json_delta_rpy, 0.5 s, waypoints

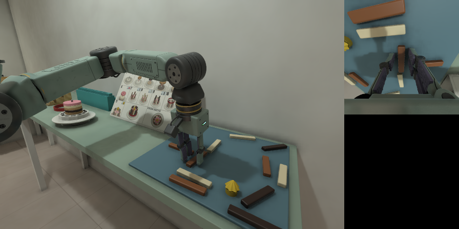R 480 -394 38, 19 -8 -98, 36 93 -1, 34. Base. Camera 82 -474 295, 89 33 -32, 35 -94 2

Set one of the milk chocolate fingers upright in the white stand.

{"arm": {"position": {"x": 0.4, "y": -0.2, "z": -7.9}, "grip": 0.12}, "base": {"forward": 0.0, "left": 0.3, "turn_left": 0.0}}
